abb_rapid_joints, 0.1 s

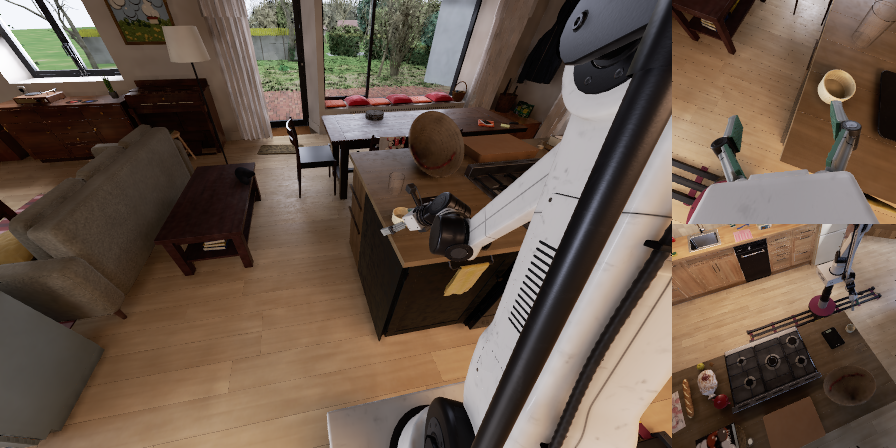R joints 23 24 153 31 56 116, 633 -139 147, 67 18 -72, 44 -88 20, 118. Torso joints 411. Base. Head -10 42. Camera 62 186 694, 73 -13 -67, -17 -99 0
MoveAbsJ [22.9,24.3,152.9,30.8,56.5,116.5], vmax, fine, tool0;
g_MoveTo 118.0;
Set_torso [410.7];
Set_base [0.0,0.0,0.0];
Set_head [-9.9,42.0];

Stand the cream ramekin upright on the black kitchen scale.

MoveAbsJ [23.9,30.2,154.3,27.5,52.7,129.3], vmax, fine, tool0;
